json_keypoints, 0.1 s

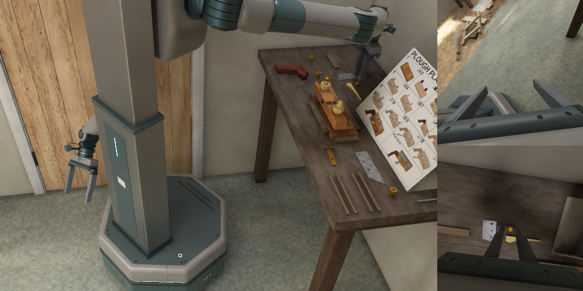R 747 -359 850, 0 0 -100, -58 -82 0, 33. L -256 252 392, -56 -31 -77, -17 95 -26, 128. Base. Camera -753 -1030 1845, 53 51 -67, 71 -70 3
{"right": {"points": [747.0, -359.2, 969.7, 762.2, -337.7, 849.7, 731.7, -381.0, 849.7]}, "left": {"points": [-189.3, 288.5, 484.3, -268.7, 321.9, 372.8, -243.5, 181.1, 410.8]}, "base": [0.0, 0.0, 0.000]}

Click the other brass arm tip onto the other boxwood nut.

{"right": {"points": [748.0, -359.9, 951.3, 763.2, -338.4, 831.3, 732.7, -381.7, 831.3]}, "left": {"points": [-189.3, 288.4, 484.2, -268.8, 321.8, 372.6, -243.5, 181.0, 410.7]}, "base": [-0.1, 0.0, 0.000]}
